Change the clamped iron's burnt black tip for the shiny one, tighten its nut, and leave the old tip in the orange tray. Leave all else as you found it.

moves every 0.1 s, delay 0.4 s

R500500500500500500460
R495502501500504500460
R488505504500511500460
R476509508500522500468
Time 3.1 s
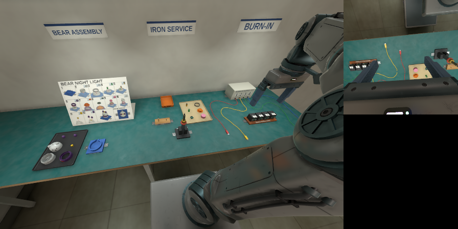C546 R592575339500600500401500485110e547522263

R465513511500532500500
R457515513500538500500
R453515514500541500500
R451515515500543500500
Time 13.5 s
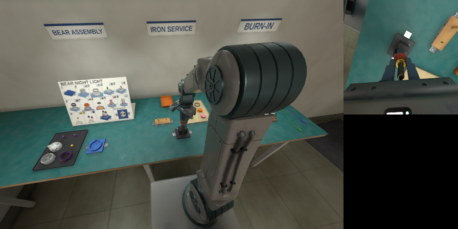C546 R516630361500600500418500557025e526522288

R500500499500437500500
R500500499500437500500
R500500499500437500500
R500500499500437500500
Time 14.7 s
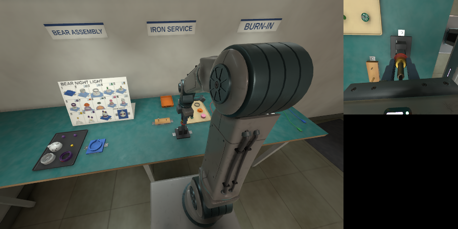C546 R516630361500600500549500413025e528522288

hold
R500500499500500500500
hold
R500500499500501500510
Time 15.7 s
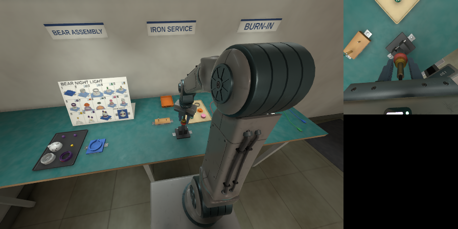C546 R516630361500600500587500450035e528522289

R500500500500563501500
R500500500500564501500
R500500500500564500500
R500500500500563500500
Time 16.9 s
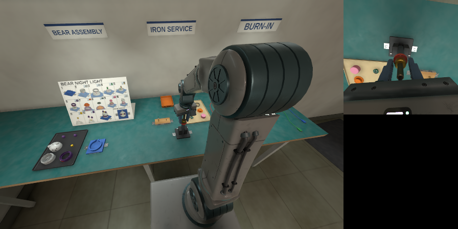C546 R516630361500600500401500487035e527522288

R500500500501564501500
R500500500500563500500
R500500500500563500500
R500500500500563500500
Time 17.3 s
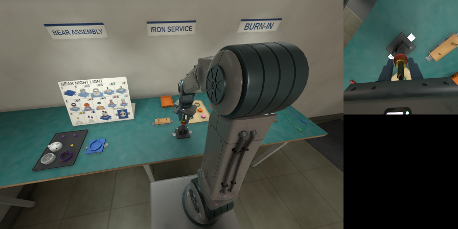C546 R516630361500600499428501569035e526522288

R500499500500563500500
R500500500500559500500
R500500500500539500500
hold
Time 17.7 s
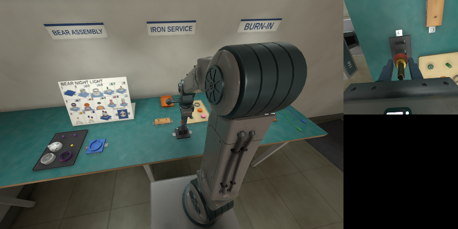C546 R516630361500600500509500600035e526522288

hold
hold
R500500500500497500465
R500500500500491500500
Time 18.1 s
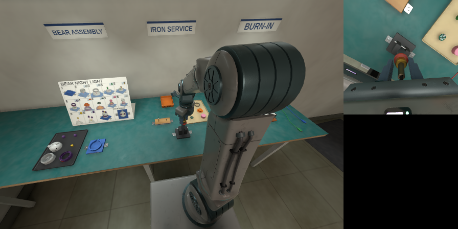C546 R516630361500600500570500572035e525522288

R500500500500471500500
R500500500500450500500
R500500500500439500500
R500500500500437500500
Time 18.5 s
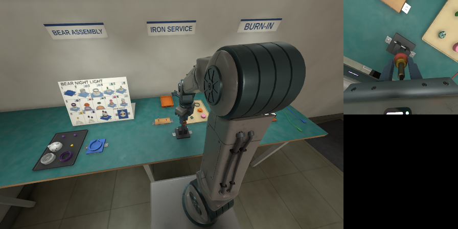C546 R516630361500600500568500574025e525522288

R500500500500437500500
R500500499500437500500
R500500499500436500500
R500500499500436500500
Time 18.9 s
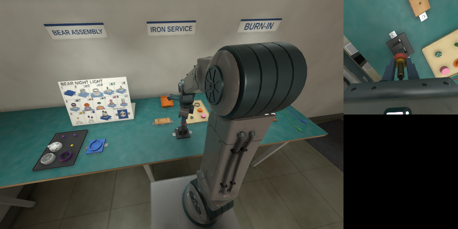C546 R516630361500600500505500600025e526522288

R500500499500437500500
R500500499500437499500
R500500499500437499500
R500500499500436500500
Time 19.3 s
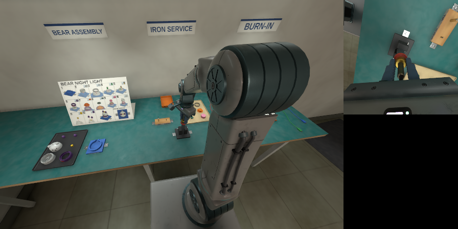C546 R516630361500600500425500566025e526522288

R500500499500436500500
R500500499500437499500
R500500499500437499500
R500500499500437499500
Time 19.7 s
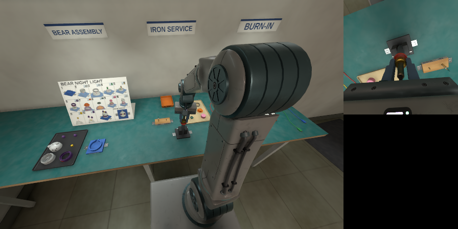C546 R516630361500600500401500483025e527522288

R500500499500437499500
R500500499500437499500
R500500499500436500500
R500500500500436500500
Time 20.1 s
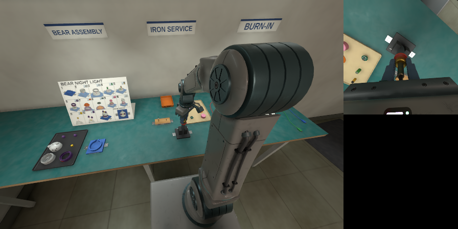C546 R516630361500600500452500412025e528522288

R500500500500437500500
R500500500500441500500
R500500500500462500500
R500500500500484500500
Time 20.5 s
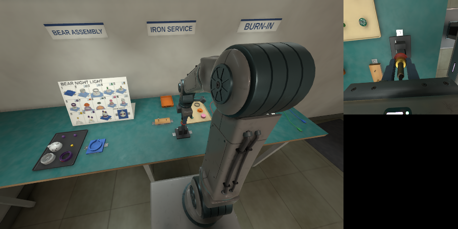C546 R516630361500600500539500408025e528522288

hold
hold
R500500500500503500510
R500500500500510500500
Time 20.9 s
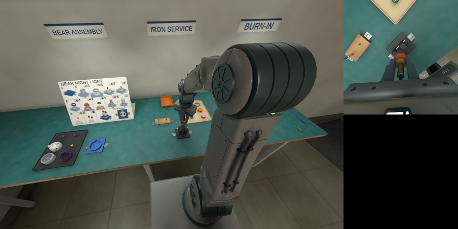C546 R516630361500600500588500452025e528522288

R500500500500530500500
R500500500500550500500
R500500500500560500500
R500500500500563500500
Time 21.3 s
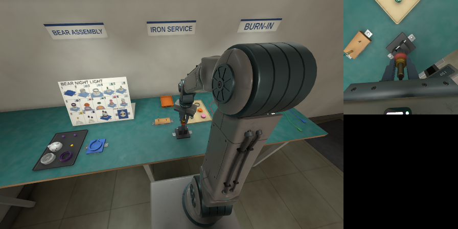C546 R516630361500600500587500451035e529522288

R500500500500563500500
R500500500500563500500
R500500500500563500500
R500500500500564500500
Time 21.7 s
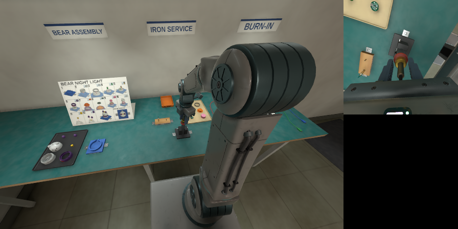C546 R516630361500600500535500406035e528522288

R500500500500564500500
R500500500500563501500
R500500500500563501500
R500500500500563500500
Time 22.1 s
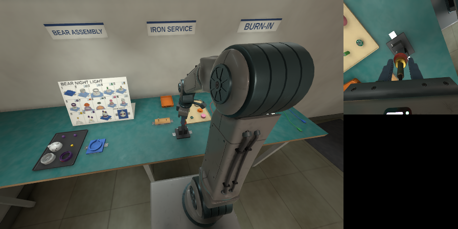C546 R516630361500600500449500414035e527522288

R500500500500563500500
R500500500500563500500
R501500499500563500500
R500500500500563500500
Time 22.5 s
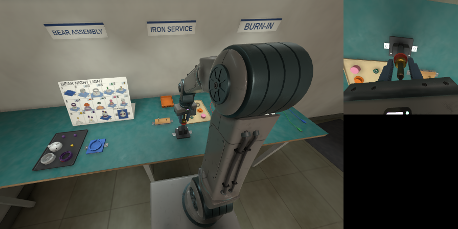C546 R516630361500600500400500498035e527522288

R500500500500564501500e495500499
R500500500500564501500
R499500500500563500500
R501500500500563500500
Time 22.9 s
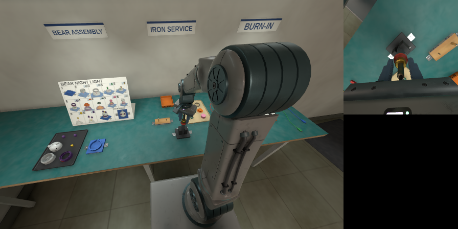C546 R516630361500600500428500569035e526522288

R500500500500563500500
R500500500500559500500
R500500500500538500500
R500500500500515500500
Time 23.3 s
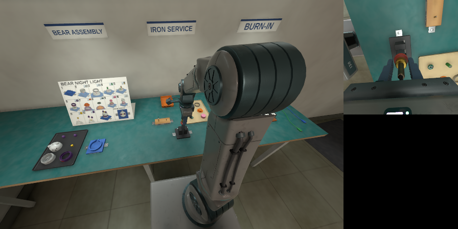C546 R516630361500600500509500600035e525522288

hold
R500499500500500500500
R500500500500500500465
R500500500500497500500
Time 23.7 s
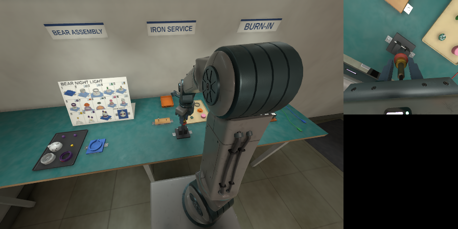C546 R516630361500600500569500572035e524522288

R500500500500490500500
R500500500500471500500
R500500500500451500500
R500500500500439500500
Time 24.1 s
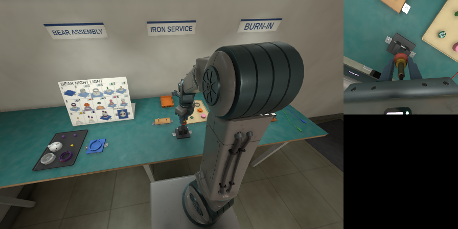C546 R516630361500600500570500572025e524522288

R500500500500437500500
R500500500500437500500
R500500499500437500500
R500500499500436500500
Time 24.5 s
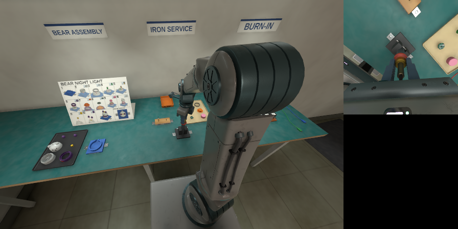C546 R516630361500600500516500599025e525522288

R500500499500436500500
R500500499500437500500
R500500499500437500500
R500500499500437500500
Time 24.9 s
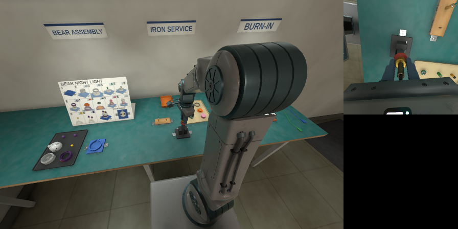C546 R516630361500600500442500581025e526522288

R500500499500437500500
R500500499500437500500
R500500499500436500500
R500500499500436500500
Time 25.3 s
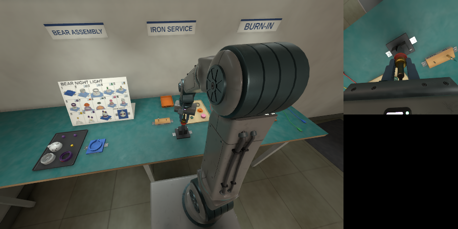C546 R516630361500600500400500505025e526522288

R500500499500437500500
R500500499500437500500
R500500499500437500500
R500499499500437500500
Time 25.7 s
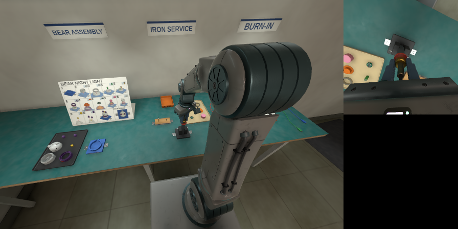C546 R516630361500600500434500425025e527522288

R500499500500437500500
R500499500500436500500
R500499500500441500500
R500499500501462500500
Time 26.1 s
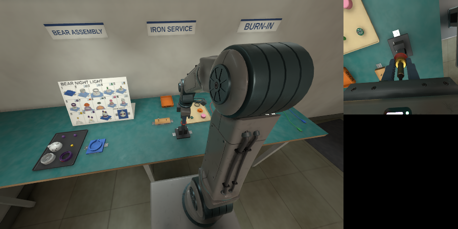C546 R516629361500600500517500402025e528522288

R500499500501485500500
R500499500500497500500
hold
R500500500
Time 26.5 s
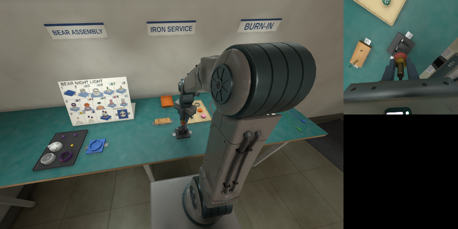C546 R516629361500600500587500451025e528522288

R500500500500500500510
R500500500500500500506
hold
hold
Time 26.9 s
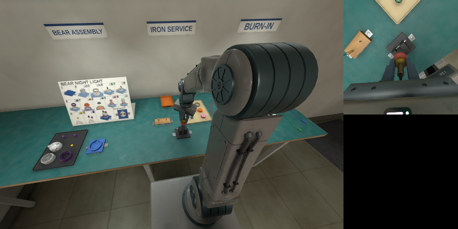C546 R516629361500600500588500453025e528522288

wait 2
R500499500
R500494500
R500488500
R500486500
R501488500
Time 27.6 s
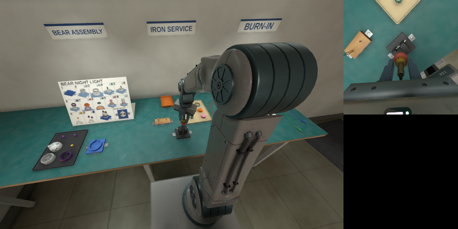C546 R516629361500600500588500453031e528522288

hold
R500498500
hold
hold
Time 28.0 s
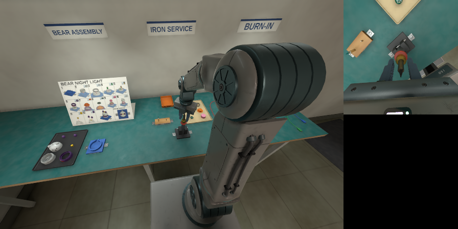C546 R516624361500600500588500453031e528522285

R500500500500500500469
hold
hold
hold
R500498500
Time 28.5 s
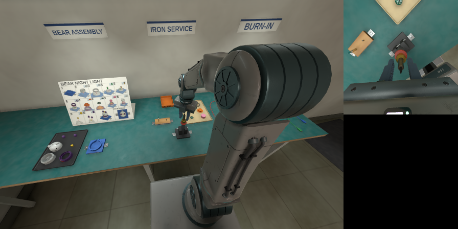C546 R516623361500600500588500453031e528522285

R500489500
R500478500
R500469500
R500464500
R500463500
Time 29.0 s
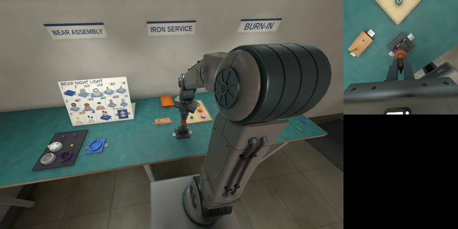C546 R516622361500600500588500453012e529521284

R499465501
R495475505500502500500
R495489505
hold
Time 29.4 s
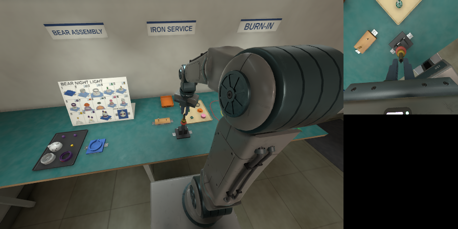C546 R516610361500600500588500453000e529521278

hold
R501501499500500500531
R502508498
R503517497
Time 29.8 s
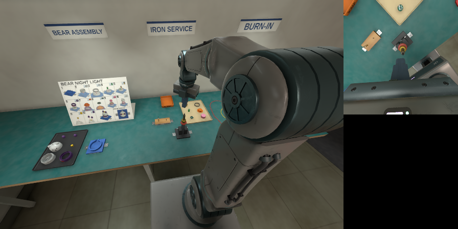C546 R514602362500600500587500451000e529521278

R504527497
R503533498
R502535498
R501533499
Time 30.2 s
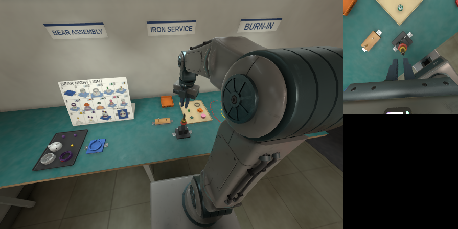C546 R515604362500600500587500451031e529521278

R500526500
R500518500
R500509500
hold
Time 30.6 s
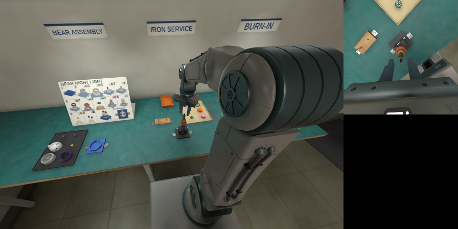C546 R516617361500600500587500451031e529521283

hold
hold
R500499500500500500469
hold
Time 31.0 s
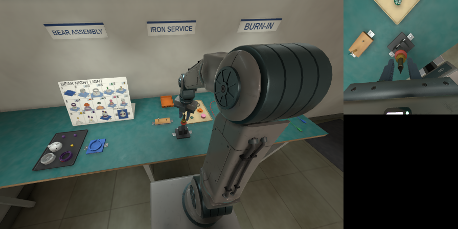C546 R516624361500600500587500451031e529522285

hold
hold
R500498500
R500495500
R500494501
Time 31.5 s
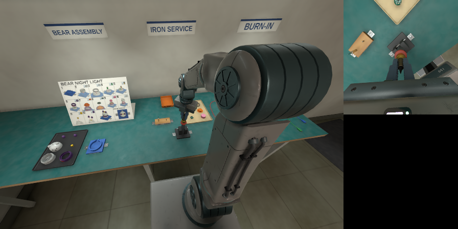C546 R516623361500600500587500451012e529522285

R500496500
hold
R500496500
hold
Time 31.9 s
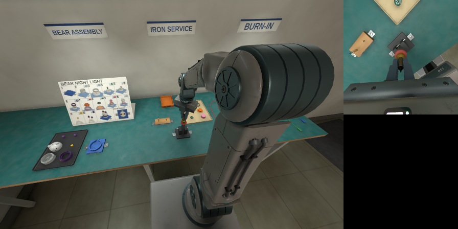C546 R516622361500600500587500451012e529522284

hold
hold
R500491500
R500480500
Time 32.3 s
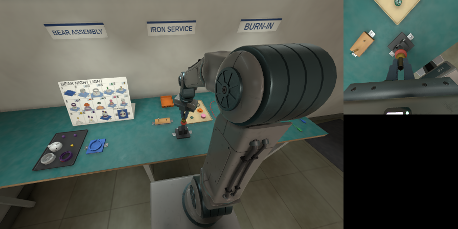C546 R516621361500600500587500451012e529521284

R500471500
R500468500
R500466500
R499468501
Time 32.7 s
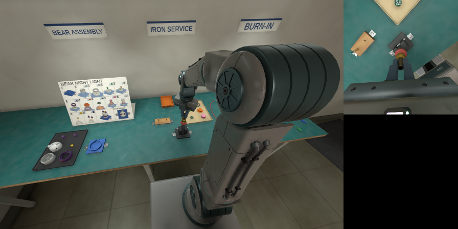C546 R516616361500600500587500451012e529521282

R492475507500502500500
R484484516500505500500
R473499526500507500500
R466512533500508500500
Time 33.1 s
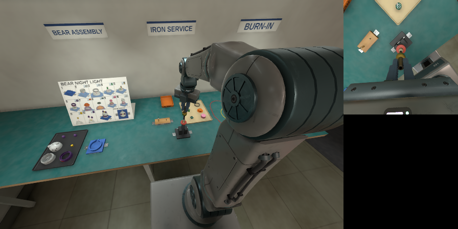C546 R516604361500600500587500451012e529521278

R464523535500509500500
R466531533500509500500
R470538529500509501500
R474543525501510501500
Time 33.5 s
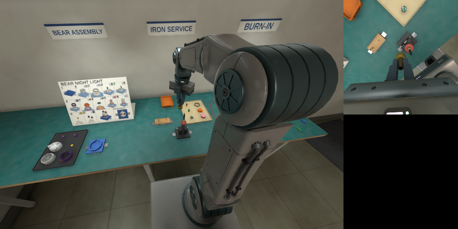C546 R506602370500600500583500444012e527522288

R479548520501510500500
R484550515501509500500
R490548510500508500500
R495542506500507501500
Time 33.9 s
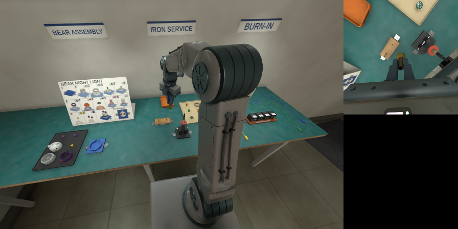C546 R493617383500600499575500433012e521528305

R498531503500505501500
R499520501501503500500
R500510500
R500503499500501500500
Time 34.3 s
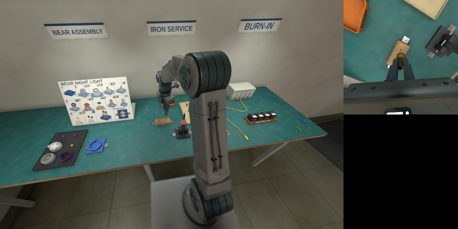C546 R488637387500600499566499425012e517534316

hold
hold
hold
R500505498
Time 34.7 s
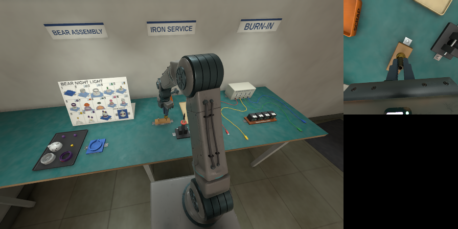C546 R488642387500600500564500423012e516536319

R501512496
R500518496
R500520498
R500518499
R501513500
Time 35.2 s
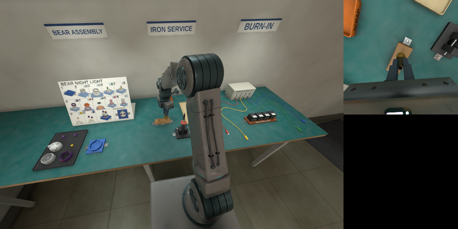C546 R488644387500600500564500423012e515536319

R501507500
R500503500
hold
hold
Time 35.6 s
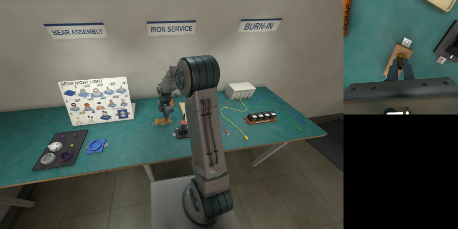C546 R488651386500600500564500423012e515538322

R500501500500500500517
hold
hold
hold
R500490500
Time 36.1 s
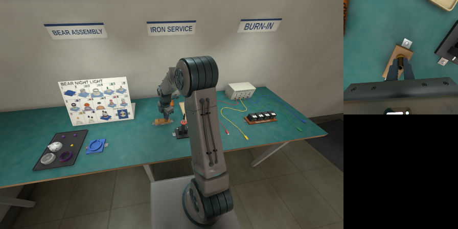C546 R488652386500600500564500423012e514538323

R500474500
R500459499498502503500
R500454497495506508500
R502454495492510512500e515489485
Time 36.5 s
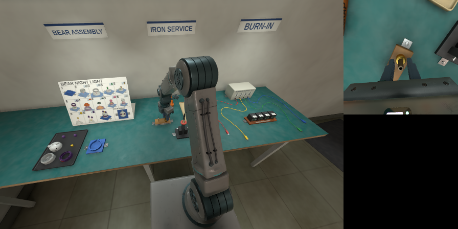C546 R488651386500600500564500423029e515538322

R505454492491511513500
R509454488491511514500
R514456485491511514500
R518460482492511515500
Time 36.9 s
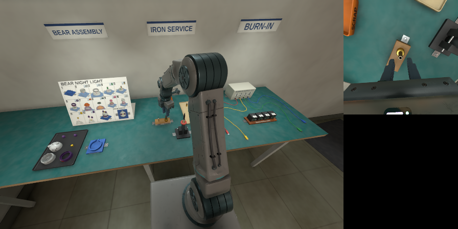C546 R488636385493600496559501419029e520533315

R522465480493511515500
R526471477493511515500
R530477475494511516500
R532484473494511516500
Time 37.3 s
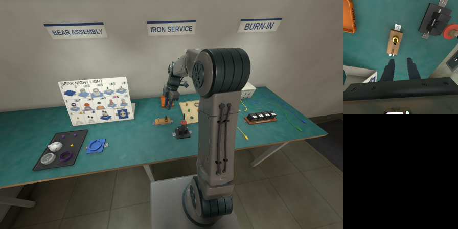C546 R492617380472595486545500411029e527528307

R534491472495510516500
R530501475496510515500
R524511481497509513500
R516519488498506509500
